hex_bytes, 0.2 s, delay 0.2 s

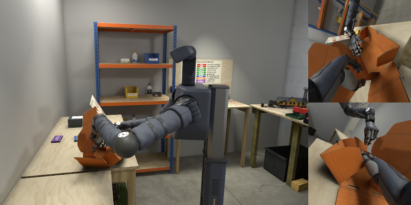R -276 604 1362, -7 86 -51, -27 -51 -82, 29, tips 55 104 74, 27 144 97, 4 153 101, -17 145 98, -41 128 75. L -314 490 1167, -42 90 4, -9 0 -100, 25, tips 15 -27 124, 24 -66 125, 6 -67 125, -10 -41 66, -21 -39 60. Base. Camera 607, 0 20 98, 100 -1 0

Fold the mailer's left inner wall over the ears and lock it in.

800800800800800800AF88008008008008008008008008008008008008037F18288037FD8068057F7801C01800800800800800800800800800800800800800800800800800800
